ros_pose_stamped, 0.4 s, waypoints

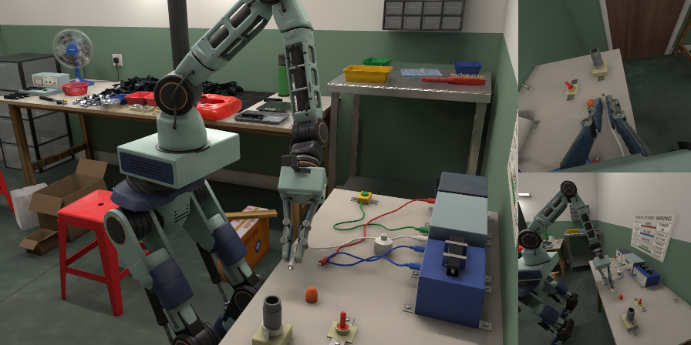R 481 -177 857, 26 -71 -65, -94 -33 -2, 12. Camera 906 -906 1359, -53 77 -36, 83 56 -2
pose: {position: {x: 0.4811, y: -0.1772, z: 0.8571}, orientation: {x: 0.741, y: -0.527, z: 0.344, w: 0.234}}
gripper: {position: 0.0118}

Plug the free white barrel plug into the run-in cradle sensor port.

pose: {position: {x: 0.4976, y: -0.1660, z: 0.9071}, orientation: {x: 0.808, y: -0.412, z: 0.379, w: 0.184}}
gripper: {position: 0.0000}
